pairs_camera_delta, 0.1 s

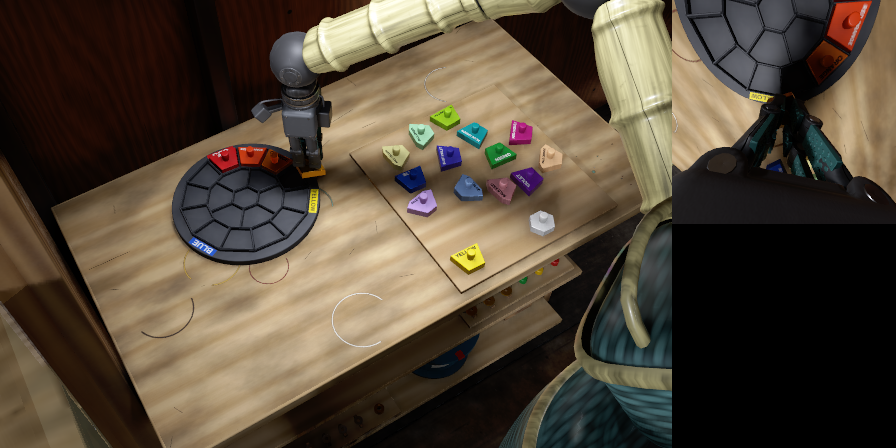R -52 -126 1428, 5 59 80, 15 -80 58, 10. Base. Camera 1188, -4 -58 -81

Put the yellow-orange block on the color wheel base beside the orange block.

position x=-29 y=-5 z=+13 rotation rx=+0.0 ry=-4.0 rz=-4.8 grip=-10 | base forward=+0 left=+0 turn_left=+0.0
